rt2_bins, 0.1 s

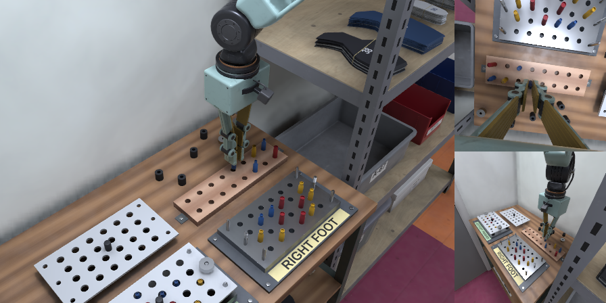R 833 477 925, 0 0 -100, -20 98 0, 10. Base. Camera 153 950 1688, 61 -41 -68, -54 -84 1

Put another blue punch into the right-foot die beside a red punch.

0 117 127 134 128 128 128 243 128 128 128
